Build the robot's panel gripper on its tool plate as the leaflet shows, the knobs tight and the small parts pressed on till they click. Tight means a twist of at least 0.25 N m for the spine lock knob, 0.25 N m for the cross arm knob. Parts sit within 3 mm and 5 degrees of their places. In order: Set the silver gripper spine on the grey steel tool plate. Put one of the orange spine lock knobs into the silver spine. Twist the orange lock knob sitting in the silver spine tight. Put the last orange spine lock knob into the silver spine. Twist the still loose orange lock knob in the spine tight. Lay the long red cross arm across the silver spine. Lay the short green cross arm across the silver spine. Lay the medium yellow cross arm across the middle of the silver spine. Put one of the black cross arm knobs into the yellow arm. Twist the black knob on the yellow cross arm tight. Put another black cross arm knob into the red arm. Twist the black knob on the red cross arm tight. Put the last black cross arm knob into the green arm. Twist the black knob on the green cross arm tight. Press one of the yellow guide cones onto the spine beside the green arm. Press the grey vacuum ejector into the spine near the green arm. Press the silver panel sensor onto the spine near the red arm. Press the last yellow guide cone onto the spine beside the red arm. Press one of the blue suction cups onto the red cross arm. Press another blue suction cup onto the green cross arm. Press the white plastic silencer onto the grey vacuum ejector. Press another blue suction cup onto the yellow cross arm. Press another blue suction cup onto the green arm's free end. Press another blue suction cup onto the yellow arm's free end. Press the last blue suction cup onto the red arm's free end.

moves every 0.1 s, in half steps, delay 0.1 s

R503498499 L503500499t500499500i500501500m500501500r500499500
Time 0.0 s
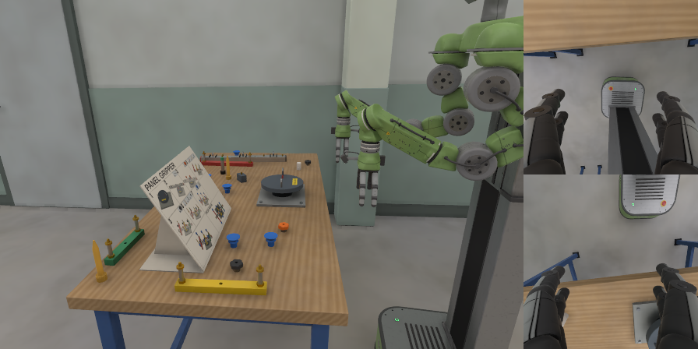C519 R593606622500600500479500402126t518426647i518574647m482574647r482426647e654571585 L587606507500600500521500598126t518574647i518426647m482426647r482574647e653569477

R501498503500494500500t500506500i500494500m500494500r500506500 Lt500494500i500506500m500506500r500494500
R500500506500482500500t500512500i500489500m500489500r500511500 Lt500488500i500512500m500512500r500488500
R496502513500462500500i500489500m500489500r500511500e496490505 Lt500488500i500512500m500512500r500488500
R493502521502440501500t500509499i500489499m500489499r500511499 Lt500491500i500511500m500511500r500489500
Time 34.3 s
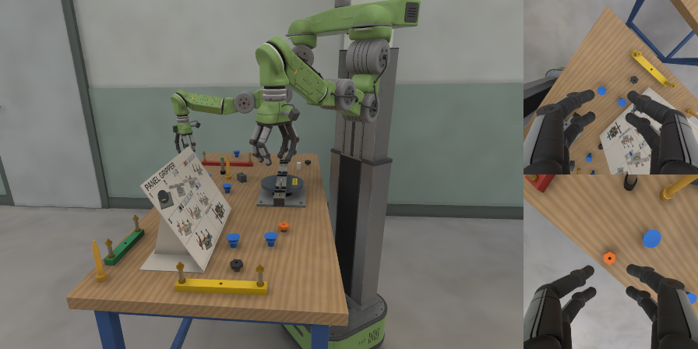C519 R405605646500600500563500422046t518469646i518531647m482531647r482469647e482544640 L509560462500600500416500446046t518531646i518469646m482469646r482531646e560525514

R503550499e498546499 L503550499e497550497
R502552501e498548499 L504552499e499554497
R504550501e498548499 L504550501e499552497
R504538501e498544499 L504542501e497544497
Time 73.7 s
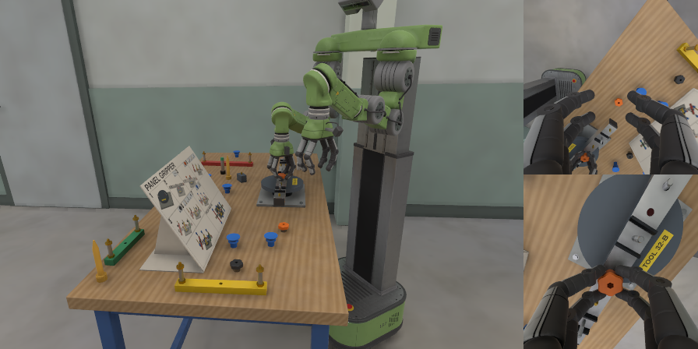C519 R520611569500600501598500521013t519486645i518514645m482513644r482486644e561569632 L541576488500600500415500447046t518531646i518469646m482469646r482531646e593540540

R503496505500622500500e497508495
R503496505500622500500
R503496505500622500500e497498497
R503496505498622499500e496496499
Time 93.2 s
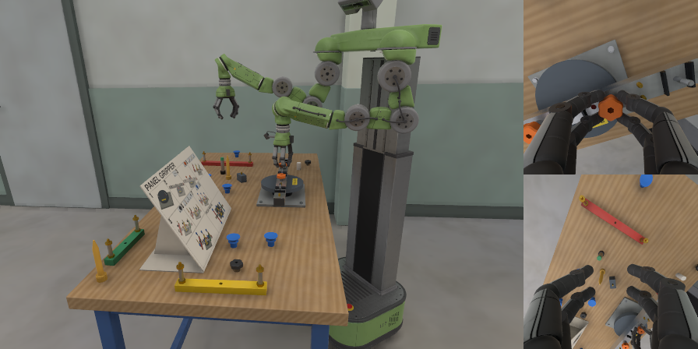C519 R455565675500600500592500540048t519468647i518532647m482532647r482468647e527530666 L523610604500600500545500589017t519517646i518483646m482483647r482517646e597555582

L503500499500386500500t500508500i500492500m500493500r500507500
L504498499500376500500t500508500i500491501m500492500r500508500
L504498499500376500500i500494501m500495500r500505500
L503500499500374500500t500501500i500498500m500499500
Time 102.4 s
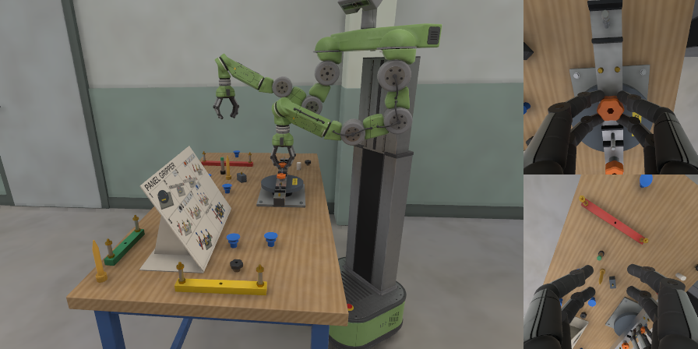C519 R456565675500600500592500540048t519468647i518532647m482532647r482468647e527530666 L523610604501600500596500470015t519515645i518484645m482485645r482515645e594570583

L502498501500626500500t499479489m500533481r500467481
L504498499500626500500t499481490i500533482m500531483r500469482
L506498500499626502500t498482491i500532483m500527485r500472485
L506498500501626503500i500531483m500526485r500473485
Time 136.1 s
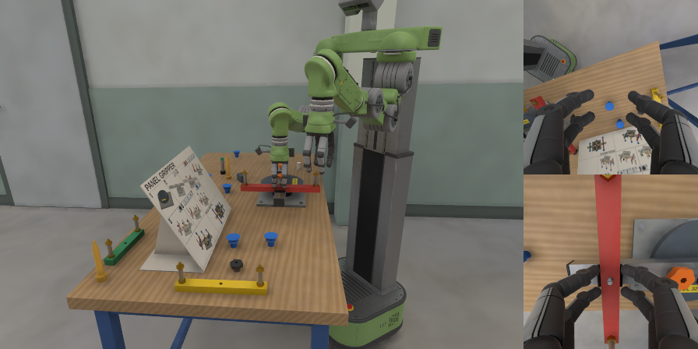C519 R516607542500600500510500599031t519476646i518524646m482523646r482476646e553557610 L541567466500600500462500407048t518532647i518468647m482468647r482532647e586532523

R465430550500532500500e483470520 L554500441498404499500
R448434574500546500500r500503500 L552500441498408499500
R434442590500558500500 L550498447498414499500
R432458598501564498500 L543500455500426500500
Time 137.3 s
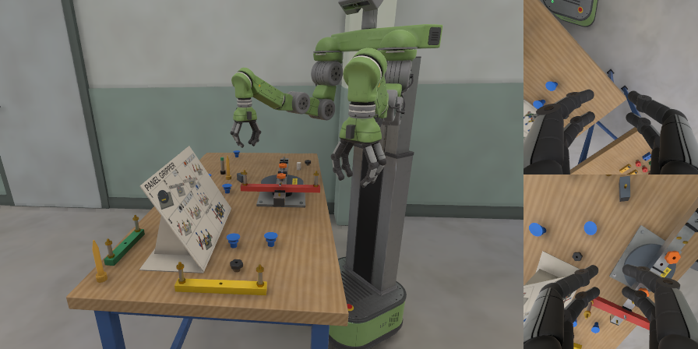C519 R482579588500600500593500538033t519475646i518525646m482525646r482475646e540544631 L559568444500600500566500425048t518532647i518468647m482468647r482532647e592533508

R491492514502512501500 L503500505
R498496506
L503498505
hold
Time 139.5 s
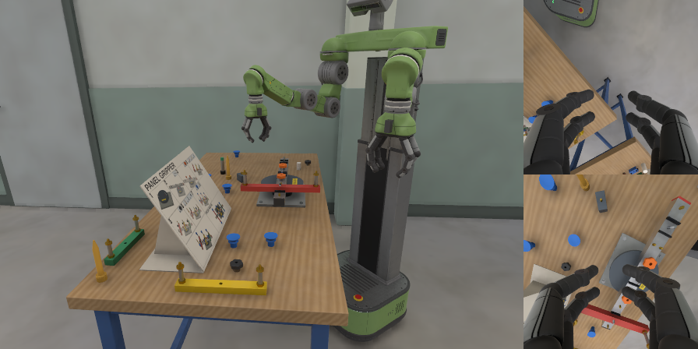C519 R496578599500600501594500535033t519475646i518525646m482525646r482475646e551543644 L588568460501600500572500431048t518532647i518468647m482468647r482532647e614532525

B446474529
B442472531
L502494507 B439470532
B437469534
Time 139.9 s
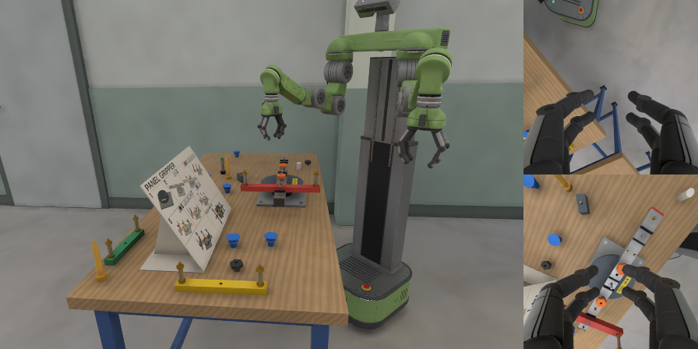C519 R516578612500600501590500544033t519475646i518525646m482525646r482475646e567543663 L621568482500600500578500438048t518532647i518468647m482468647r482532647e643532551

B435468535
B432467536
B430465537
B430465537
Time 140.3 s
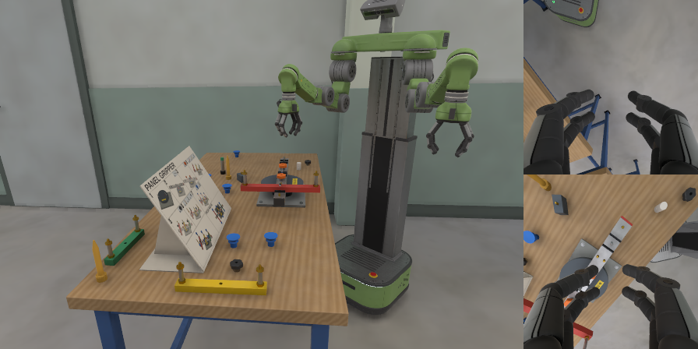C519 R533578624500600501586500552033t519475646i518525646m482525646r482475646e578543677 L649568504500600500584500445048t518532647i518468647m482468647r482532647e662532572

B430465538
B430466537
B431466537
B431466536
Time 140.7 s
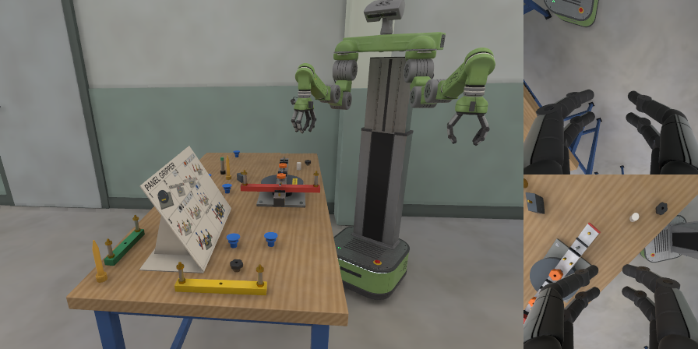C519 R552578642500600501580500561033t519475646i518525646m482525646r482475646e591543699 L680567535500600500589500454048t518532647i518468647m482468647r482532647e685532603

B433467536
B435468535
B437469534
B440471532
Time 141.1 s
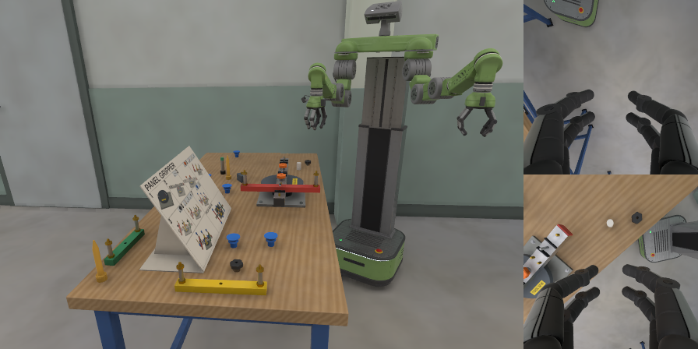C519 R570578662500600500572500569033t519475646i518525646m482525646r482475646e603543726 L710567570500600500594500465048t518532647i518468647m482468647r482532647e709532642

B444473530
B447474528
B452476525
B455478523
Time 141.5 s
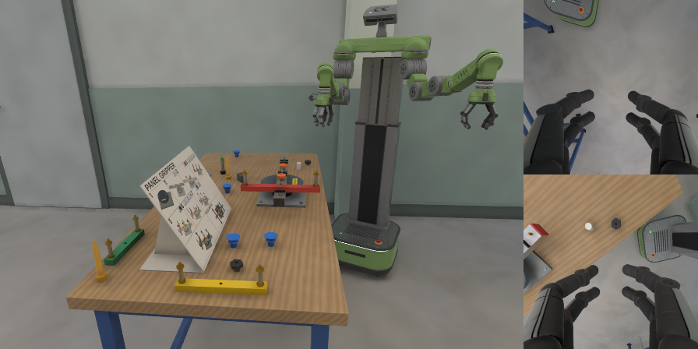C519 R582578678500600500566500575033t519475646i518525646m482525646r482475646e609543744 L728567598500600500596500472048t518532647i518468647m482468647r482532647e721532670

B460481521
B465484519
B470486516
B475488513
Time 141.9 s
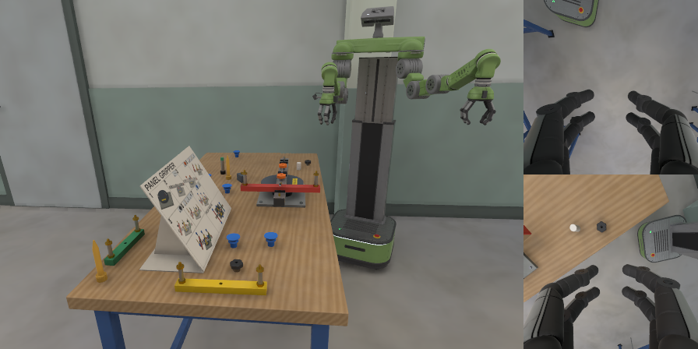C519 R588578688500600500562500578033t519475646i518525646m482525646r482475646e612543754 L738567616500600500597500477048t518532647i518468647m482468647r482532647e727532685

B481491510
B487494507
B493497504
hold
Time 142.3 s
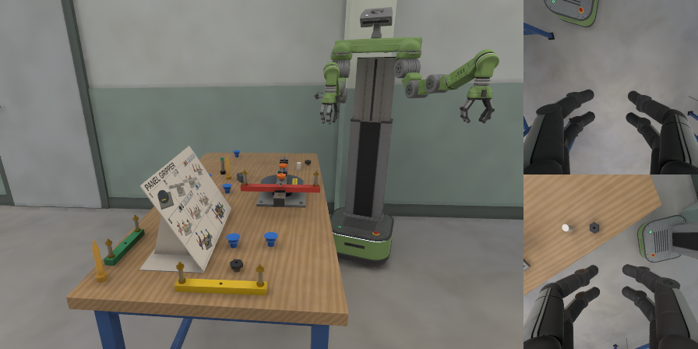C519 R591578694500600500560500580033t519475646i518525646m482525646r482475646e613543761 L743567625500600500598500480048t518532647i518468647m482468647r482532647e731532696

B500497501
B500494502
B499489503
B499486503
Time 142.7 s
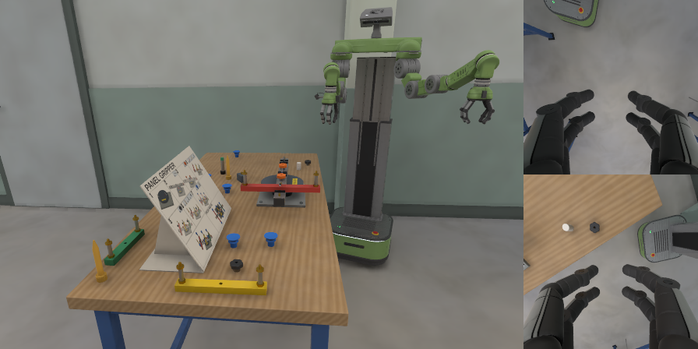C519 R590578693500600501560500580033t519475646i518525646m482525646r482475646e612543762 L743568626500600501598500481048t518532647i518468647m482468647r482532647e730532698

B499482504
B499479505
B498475506
B498472507
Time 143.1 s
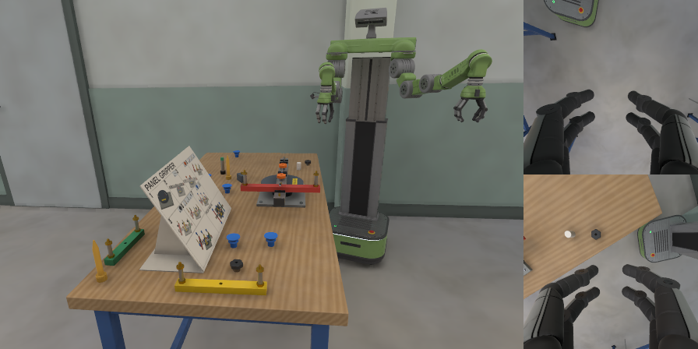C519 R584578697500600500559500581033t519475646i518525646m482525646r482475646e605543766 L737567631500600500598500482048t518532647i518468647m482468647r482532647e724532702

B498468508
B499465509
B498461510
B498458510
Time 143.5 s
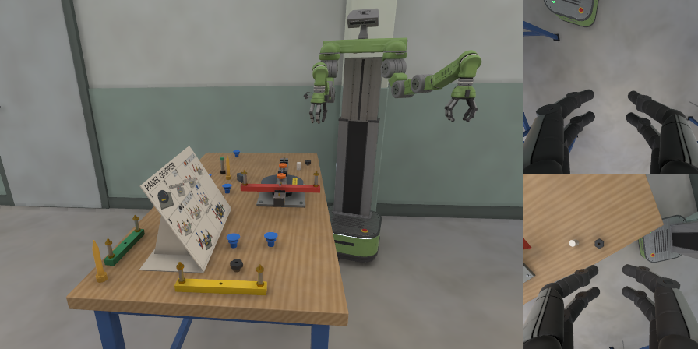C519 R574578701500600501557500582033t519475646i518525646m482525646r482475646e593543770 L729567639500600500599500484048t518532647i518468647m482468647r482532647e714532710

B497455511
B498452512
B497449513
B497446513
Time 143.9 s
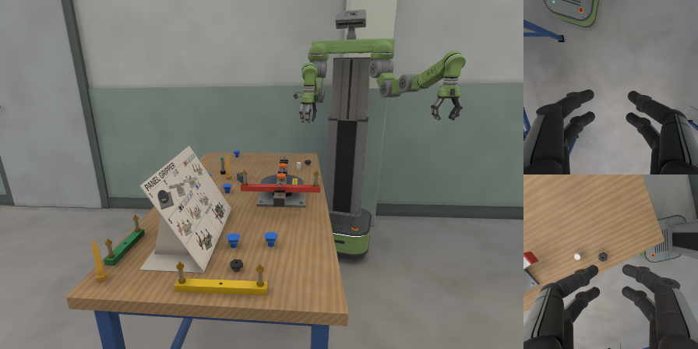C519 R560578706500600500554500584033t519475646i518525646m482525646r482475646e577543776 L717567650500600500599500488048t518532647i518468647m482468647r482532647e700532720

B497444514
B498441515
B497438516
B497436516
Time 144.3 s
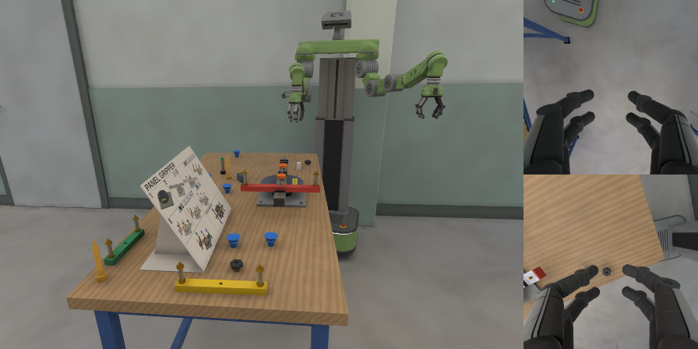C519 R544578712500600501550500586033t519475646i518525646m482525646r482475646e557543783 L703567662500600500600500492048t518532647i518468647m482468647r482532647e682532732

B497434516
B497432517
B496429518
B496427518
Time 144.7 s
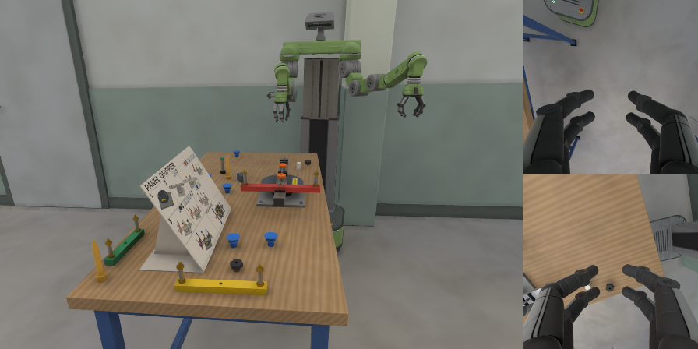C519 R526578717500600501547500589033t519475646i518525646m482525646r482475646e540543788 L687567674500600500600500496048t518532647i518468647m482468647r482532647e667532741

B497427518
B497425519
B497424519
B496423519
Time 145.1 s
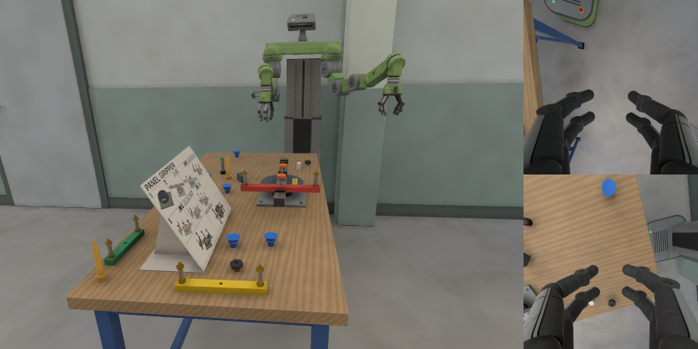C519 R504578723500600500542500591033t519475646i518525646m482525646r482475646e514543794 L667567689500600500600500501048t518532647i518468647m482468647r482532647e643532754

B496422519
B496420520
B497419520
B497419520
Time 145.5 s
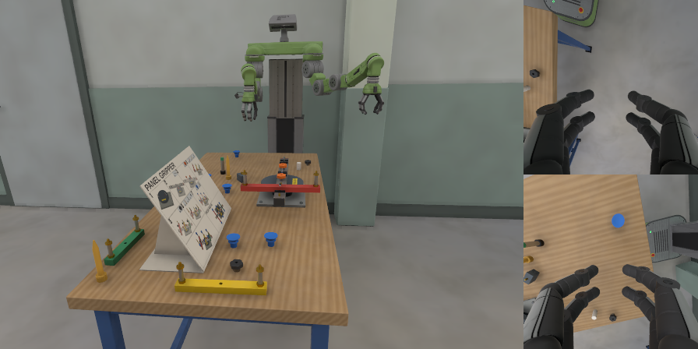C519 R480578728500600500537500593033t519475646i518525646m482525646r482475646e487543799 L645567703500600500600500507048t518532647i518468647m482468647r482532647e617532767

B496420520
B496419520
B497419520
B497420520
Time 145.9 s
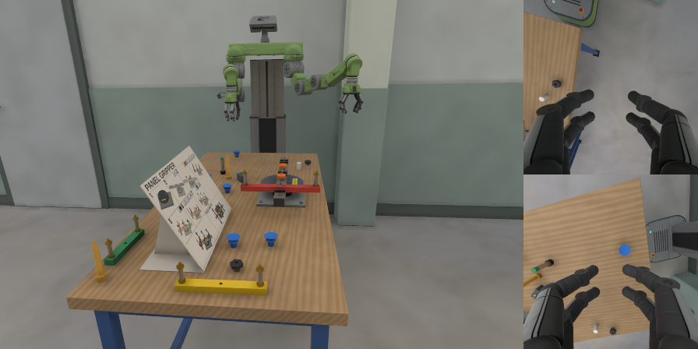C519 R455578731500600500531500595033t519475646i518525646m482525646r482475646e458543803 L621567715500600500599500513048t518532647i518468647m482468647r482532647e590532778

B496420520
B496421520
B497422520
B497423519
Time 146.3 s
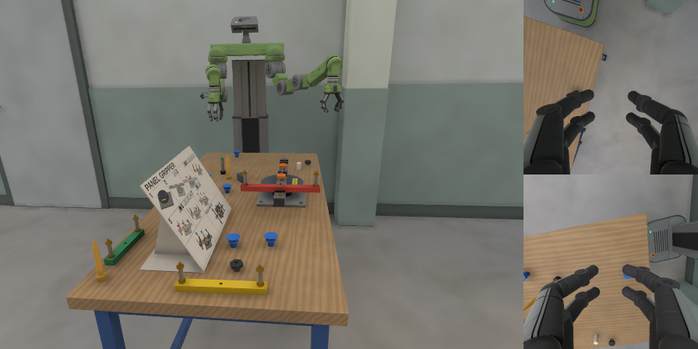C519 R430578733500600500526500597033t519475646i518525646m482525646r482475646e429543805 L597567727500600500598500518048t518532647i518468647m482468647r482532647e563532787

B496423519
B496425519
B497427519
B497428518
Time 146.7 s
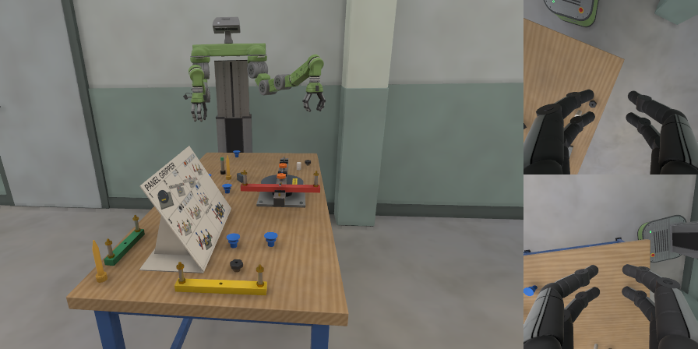C519 R404578733500600500520500598033t519475646i518525646m482525646r482475646e395543805 L571567738500600500597500524048t518532647i518468647m482468647r482532647e529532797

B497430517
B497431517
B497434516
B497436516
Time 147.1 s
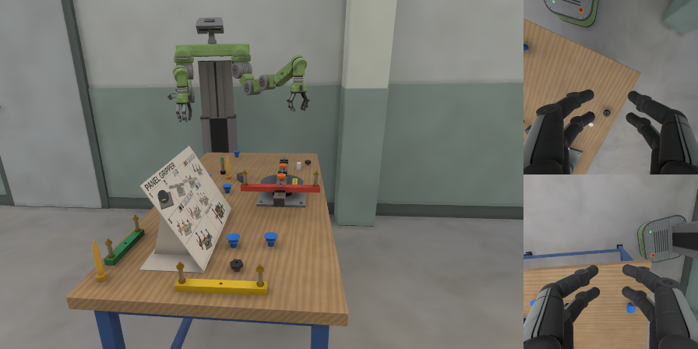C519 R385578732500600500515500599033t519475646i518525646m482525646r482475646e376543804 L552567744500600500596500528048t518532647i518468647m482468647r482532647e511532801

B497439515
B497441515
B497444514
B497446514
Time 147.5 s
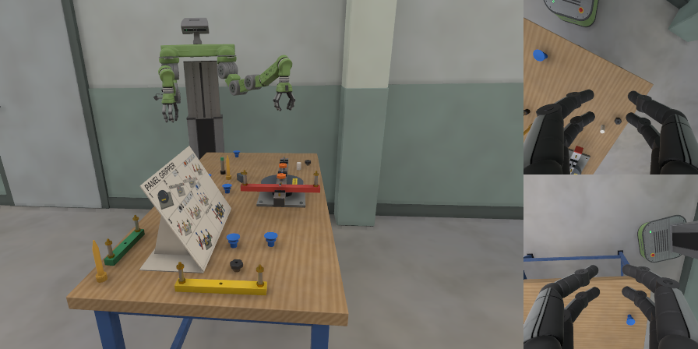C519 R364578731500600500511500599033t519475646i518525646m482525646r482475646e349543801 L530567750500600500594500533048t518532647i518468647m482468647r482532647e483532805

B497449513
B497452512
B498455511
B498458510
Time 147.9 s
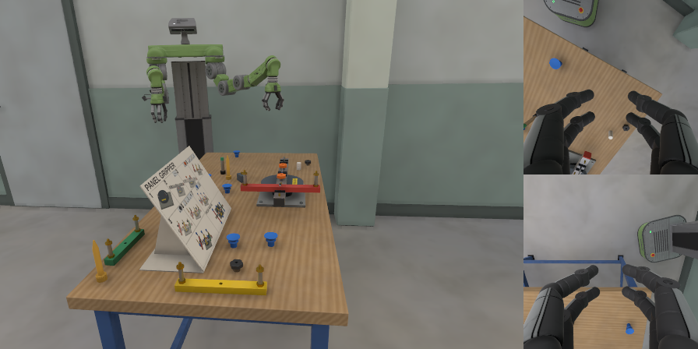C519 R349578729500600500507500600033t519475646i518525646m482525646r482475646e331543799 L514567754500600500593500536048t518532647i518468647m482468647r482532647e465532808

B498461510
B498465509
B498468508
B498472507
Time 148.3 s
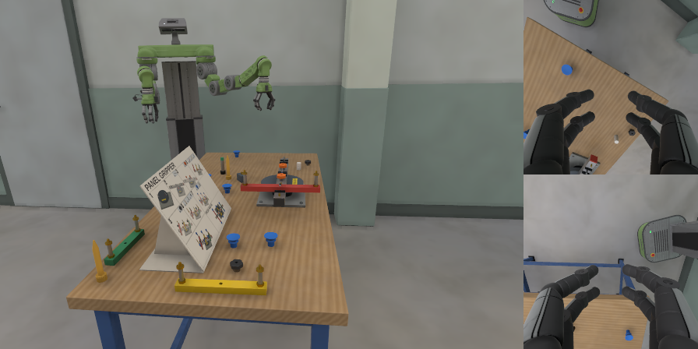C519 R338578727500600500505500600033t519475646i518525646m482525646r482475646e318543797 L502567757500600500592500539048t518532647i518468647m482468647r482532647e452532809

B499475506
B499479505
B499482504
B499486504
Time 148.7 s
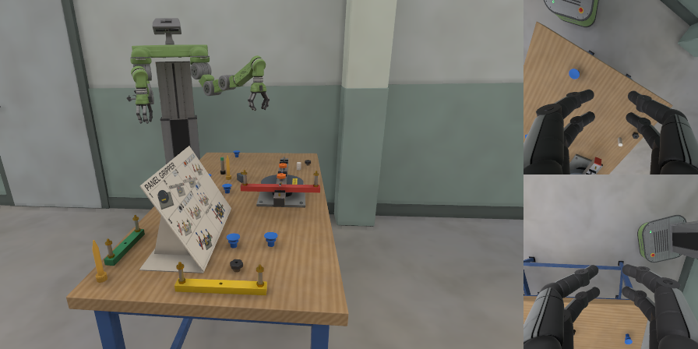C519 R331578726500600500503500600033t519475646i518525646m482525646r482475646e310543795 L495567758500600501592500540048t518532647i518468647m482468647r482532647e444532810

B500489503
B500493502
hold
B501499501
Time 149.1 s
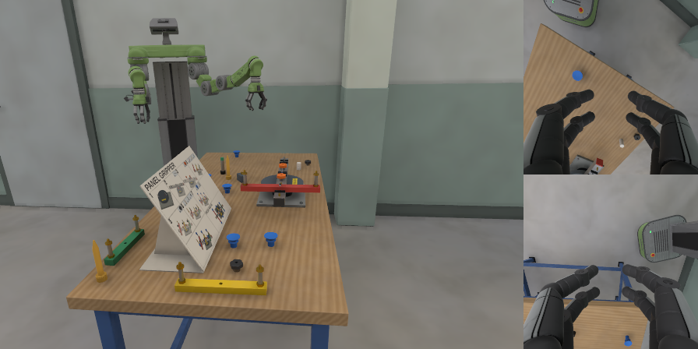C519 R329578726500600500502500600033t519475646i518525646m482525646r482475646e308543795 L492567759500600500591500541048t518532647i518468647m482468647r482532647e441532810

B503497502
B506493503
B509490504
B512487506
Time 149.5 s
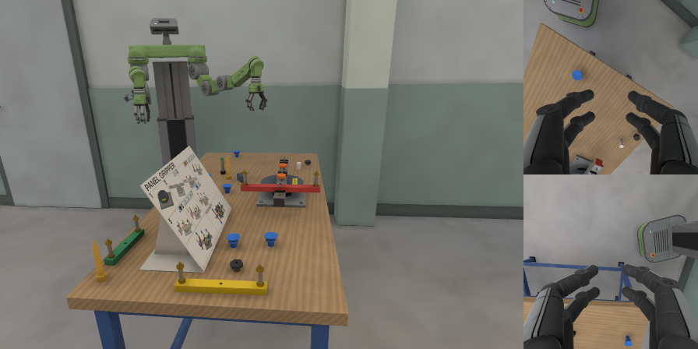C519 R329577723499600500502500600033t519475646i518525646m482525646r482475646e306543792 L492567758500600500591500542048t518532647i518468647m482468647r482532647e440532808

B515485508
B518482509
B521479510
B523476512
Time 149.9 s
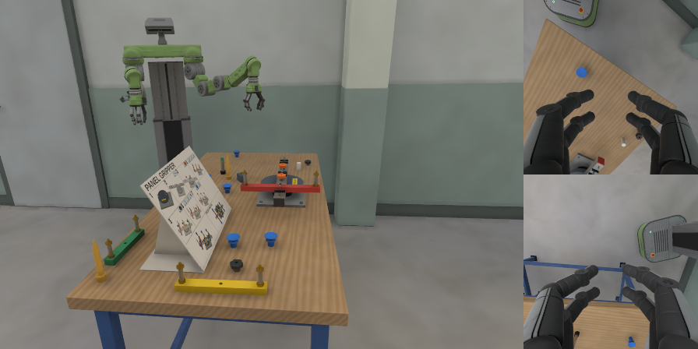C519 R327578716500600500500500600033t519475646i518525646m482525646r482475646e304543785 L489567754500600500590500543048t518532647i518468647m482468647r482532647e437532804

B525473514
B528471515
B531468516
B533466517
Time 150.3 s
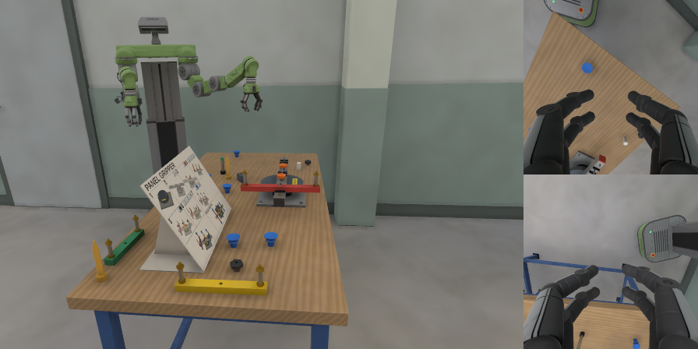C519 R324578701500600500495500600033t519475646i518525646m482525646r482475646e297543768 L484567746500600500588500547048t518532647i518468647m482468647r482532647e429532793

B535463518
B538461519
B540459520
B542458522
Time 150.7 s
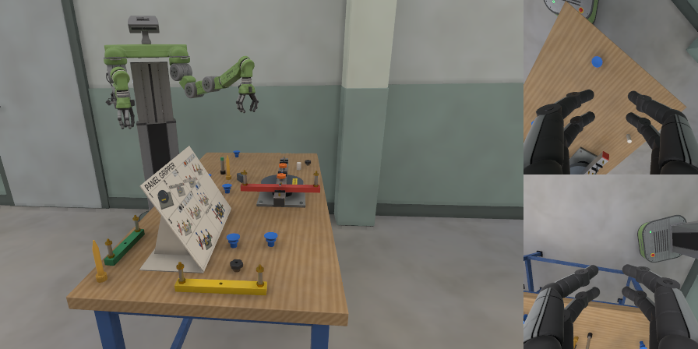C519 R321578685499600500490500600033t519475646i518525646m482525646r482475646e292543753 L479567738500600500586500552048t518532647i518468647m482468647r482532647e423532784

B544456522
B546454523
B547452524
B549450525
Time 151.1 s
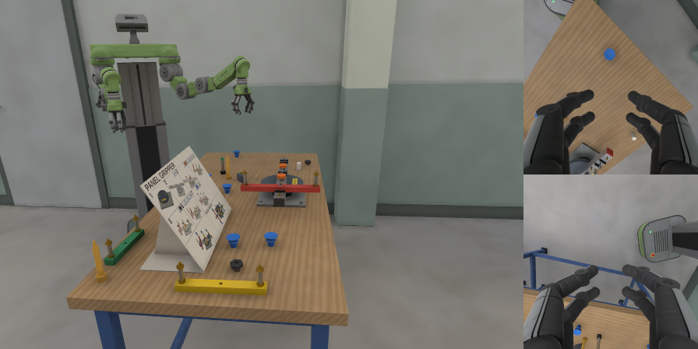C519 R318578660499600500483500599033t519475646i518525646m482525646r482475646e284543723 L472567724500600500582500558048t518532647i518468647m482468647r482532647e412532764

B551448526
B552448526
B553447527
B554446528
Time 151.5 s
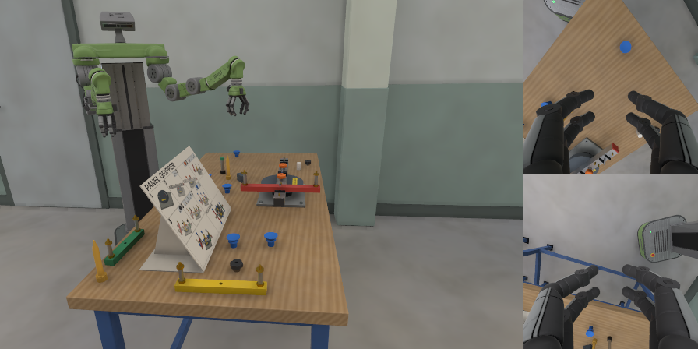C519 R317578634500600500476500597033t519475646i518525646m482525646r482475646e278543694 L466567709500600500577500564048t518532647i518468647m482468647r482532647e403532745

B555444529
B556443529
B556443528
B556444528
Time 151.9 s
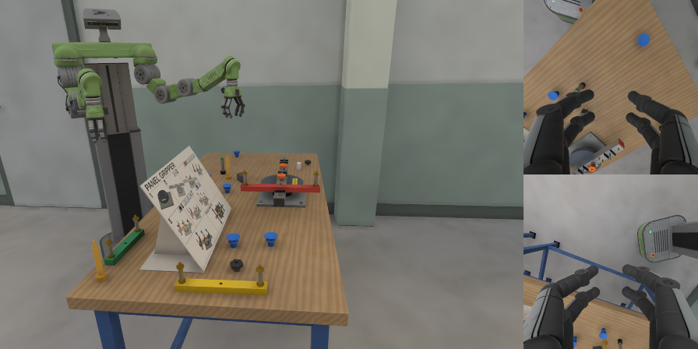C519 R319578610499600500469500595033t519475646i518525646m482525646r482475646e276543671 L462567696500600500572500569048t518532647i518468647m482468647r482532647e397532729

B557443529
B557443529
B557442529
B557443529
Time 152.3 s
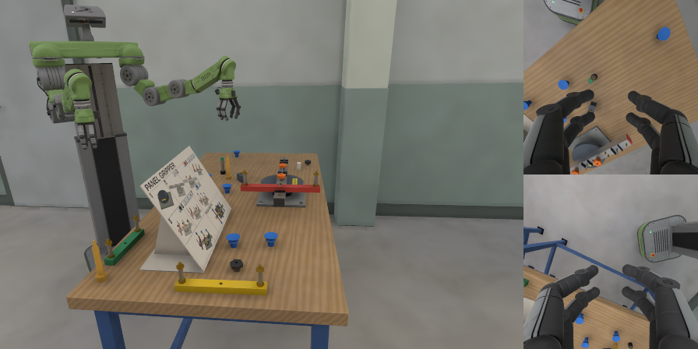C519 R322578581499600500461500592033t519475646i518525646m482525646r482475646e274543639 L457567679500600500566500575048t518532647i518468647m482468647r482532647e391532707

B557443529
B556444528
B555444528
B555445528
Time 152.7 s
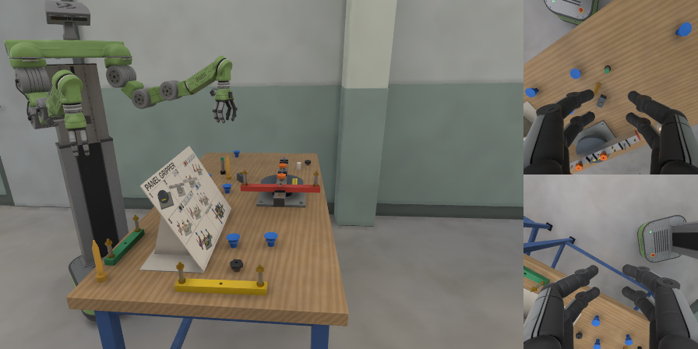C519 R328578553499600500454500589033t519475646i518525646m482525646r482475646e275543607 L455567662500600500560500580048t518532647i518468647m482468647r482532647e386532684

B554446527
B552447526
B551448526
L496498501 B549450526
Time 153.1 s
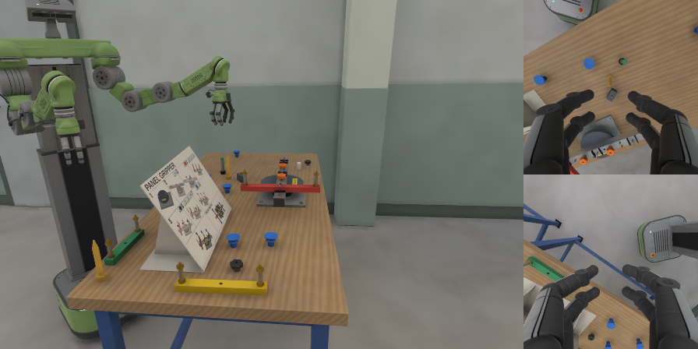C519 R335578527499600500447500585033t519475646i518525646m482525646r482475646e279543577 L453567645500600500554500584048t518532647i518468647m482468647r482532647e383532662

B548452525
B547453524
B545454523
B543456522
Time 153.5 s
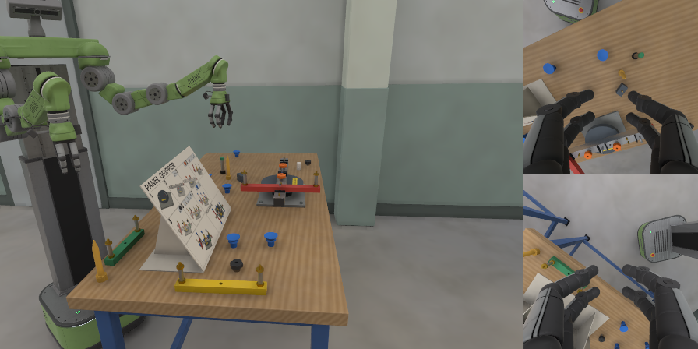C519 R345578503499600500440500580033t519475646i518525646m482525646r482475646e286543544 L453567629500600500547500588048t518532647i518468647m482468647r482532647e382532638

B541458521
B539460520
B537462519
B534465517
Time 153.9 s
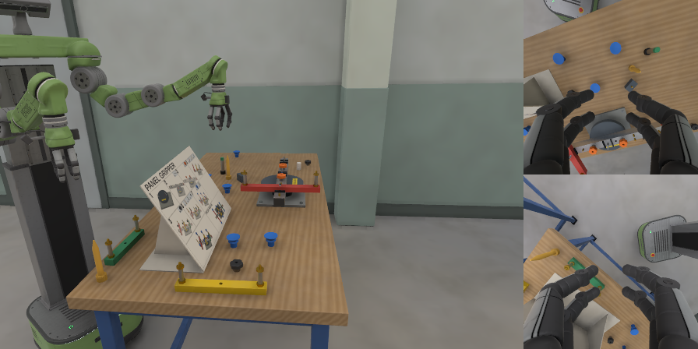C519 R353578486499600500436500577033t519475646i518525646m482525646r482475646e290543527 L454567618500600500542500591048t518532647i518468647m482468647r482532647e382532626

B532468516
B529470515
B527472514
B525474513
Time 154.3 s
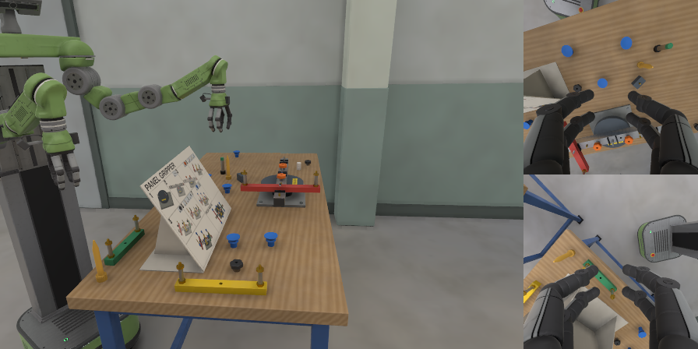C519 R360578472499600500433500574033t519475646i518525646m482525646r482475646e296543509 L455567609500600500538500592048t518532647i518468647m482468647r482532647e383532612

B522477512
B519480510
B516483508
B514486507
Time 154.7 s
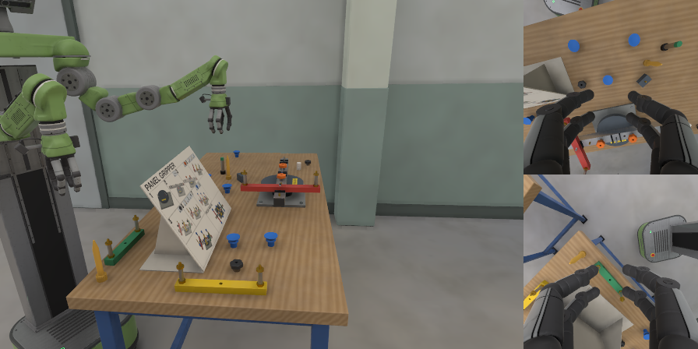C519 R366578462499600500430500572033t519475646i518525646m482525646r482475646e301543495 L456567601500600501535500594048t518532647i518468647m482468647r482532647e384532601

B511489506
B508492504
B505495502
hold
